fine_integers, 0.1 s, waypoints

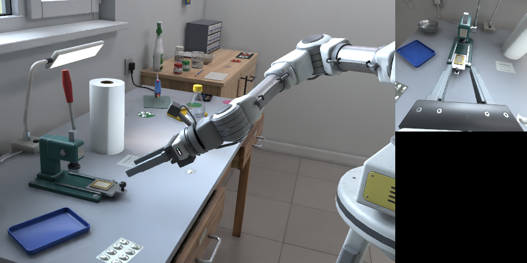R 539 275 81, 73 41 -55, 49 -87 0, 44. Camera -103 848 494, 59 -72 -35, -75 -65 7
53882,27549,8079,-24875,-6502,-13409,4409

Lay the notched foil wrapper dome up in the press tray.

54044,22395,8505,-23363,-9116,-12389,4409
